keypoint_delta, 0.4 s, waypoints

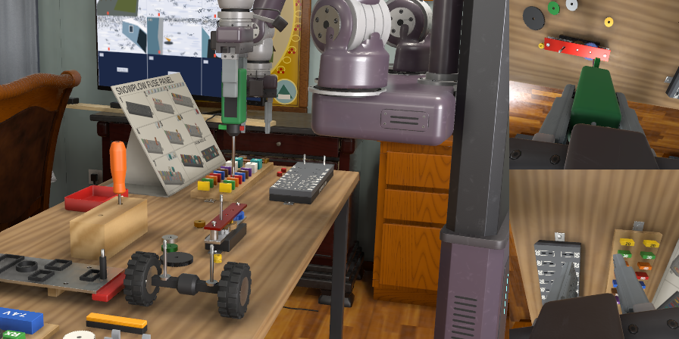R 7 276 1669, 0 100 0, -100 0 1, 46. L -37 162 1432, 0 100 -1, 27 1 96, 46. Base. Camera 461, 0 22 98, 100 -2 0

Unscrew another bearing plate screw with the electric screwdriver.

R500500500 L507540525497499492503500512 B500500500
